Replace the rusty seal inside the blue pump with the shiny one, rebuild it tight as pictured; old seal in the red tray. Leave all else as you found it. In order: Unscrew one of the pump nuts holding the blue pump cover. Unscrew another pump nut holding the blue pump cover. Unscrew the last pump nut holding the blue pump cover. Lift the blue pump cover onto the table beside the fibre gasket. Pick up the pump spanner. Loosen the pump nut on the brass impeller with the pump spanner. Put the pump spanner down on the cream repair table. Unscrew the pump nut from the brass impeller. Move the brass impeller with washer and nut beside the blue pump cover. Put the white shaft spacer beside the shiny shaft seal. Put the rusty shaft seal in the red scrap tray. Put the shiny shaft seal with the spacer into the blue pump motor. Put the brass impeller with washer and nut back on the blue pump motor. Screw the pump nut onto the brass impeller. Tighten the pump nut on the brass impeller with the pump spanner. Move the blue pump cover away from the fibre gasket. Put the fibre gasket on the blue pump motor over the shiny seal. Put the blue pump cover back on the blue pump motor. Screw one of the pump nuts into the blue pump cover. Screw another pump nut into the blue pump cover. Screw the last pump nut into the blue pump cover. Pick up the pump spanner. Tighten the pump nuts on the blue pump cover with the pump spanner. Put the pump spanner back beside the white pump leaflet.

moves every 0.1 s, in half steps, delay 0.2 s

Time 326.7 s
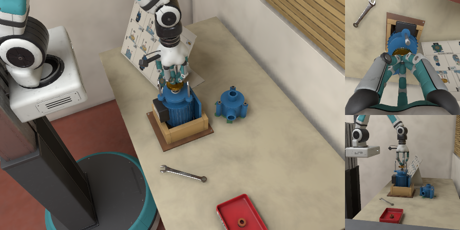C552 R485679430500600500546500589011t500487647i512496647m508511646r492511647l487498647e417541421

R496506499500606502500
R496506499500606502500t500505498l505495499
R496506499500606500500r500496499
R497506497500606500500i498502500
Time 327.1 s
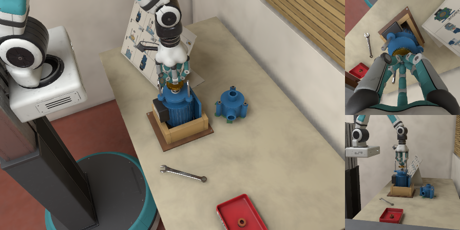C552 R485679431500600500595500531010t500487647i513497647m507510647r492511647l487497647e417541421

R496506499502608500500i498501499
R498506500502608500500m498499499
R497506497500606500500i498501499
R496506499500606502500
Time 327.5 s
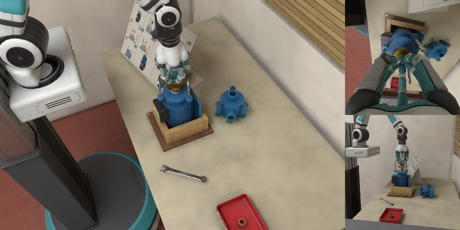C552 R485679431500600500589500454010t500487647i512497647m507511647r492511647l488496647e417541421

R498506500500606500500i497501499
R496506499500608500500m498498499l504498498
R496506499500608500500t500505497r500496498
R497506497500606500500l504499498
